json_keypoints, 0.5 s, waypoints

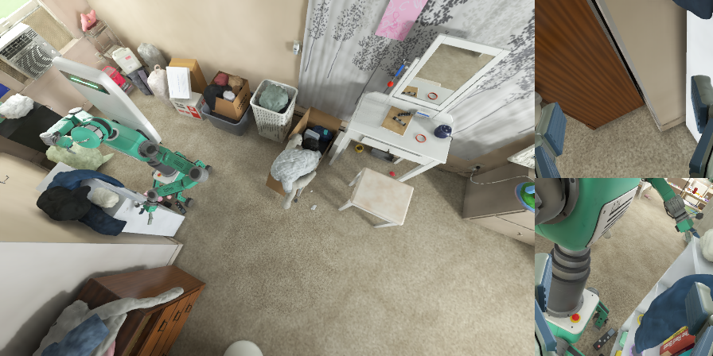R 190 -293 632, -21 95 -21, 95 25 17, 111. L 458 374 474, 87 -16 -47, -26 -95 -16, 106. Base. Camera 248 1314 1771, -29 -19 -94, -40 91 -6
{"right": {"points": [215.3, -407.8, 657.2, 127.2, -309.8, 620.7, 252.1, -277.0, 642.4]}, "left": {"points": [354.2, 393.5, 530.5, 442.0, 314.4, 464.1, 474.7, 434.5, 483.8]}, "base": [0.0, 0.0, 0.000]}

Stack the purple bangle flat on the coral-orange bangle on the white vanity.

{"right": {"points": [220.5, -377.0, 547.1, 112.3, -300.4, 518.9, 225.8, -246.4, 511.4]}, "left": {"points": [313.9, 366.5, 426.7, 390.5, 290.9, 345.8, 429.4, 404.2, 368.8]}}
